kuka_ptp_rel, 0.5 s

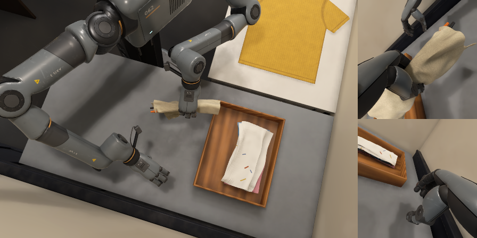R joints 64 110 -114 114 -74 -13 172, 452 -383 128, 23 8 -97, 97 7 23, 50, tips 17 13 124, 27 80 124, 6 80 124, -16 80 121. L joints 41 19 -72 123 19 -85 39, 366 -139 171, 6 10 -99, -59 81 4, 7, tips 17 -35 122, 25 -61 124, 6 -57 124, -13 -57 121. Torso joints 723. Base. Camera 522 -340 1165, -14 14 -98, 71 70 0

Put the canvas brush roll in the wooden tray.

R: PTP_REL {A1 0.02, A2 0.08, A3 0.03, A4 0.02, A5 -0.20, A6 0.06, A7 0.19}
L: PTP_REL {A1 2.73, A2 1.10, A3 6.28, A4 -4.02, A5 4.08, A6 -0.80, A7 0.04}
L: GRIP(0.4)
